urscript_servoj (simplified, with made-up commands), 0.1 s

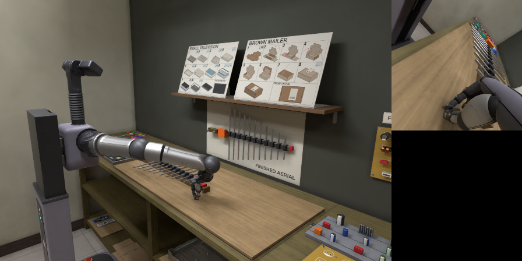R joints 112 73 37 37 -30 -99 -126, 368 -537 25, 0 0 -100, 13 99 0, 1, tips 13 30 104, 13 51 106, 5 37 62, -8 34 55. Torso joints 682. Base. Camera -316 -1390 572, 61 76 -22, 78 -62 0
servoj([1.9583, 1.2676, 0.6541, 0.6384, -0.5295, -1.7327, -2.1932])
rq_move(252)
set_thumb([0.013, 0.030, 0.104])
set_index([0.013, 0.051, 0.106])
set_middle([0.005, 0.037, 0.062])
set_ring([-0.008, 0.034, 0.055])
set_torso([0.682])
set_base([0.000, 0.000, 0.0000])

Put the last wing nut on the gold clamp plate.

servoj([1.9715, 1.2714, 0.6511, 0.6454, -0.5407, -1.7320, -2.1872])
rq_move(253)
set_thumb([0.014, 0.040, 0.101])
set_index([0.015, 0.040, 0.102])
set_middle([0.005, 0.037, 0.059])
set_ring([-0.008, 0.034, 0.052])
set_base([0.000, 0.000, -0.0001])
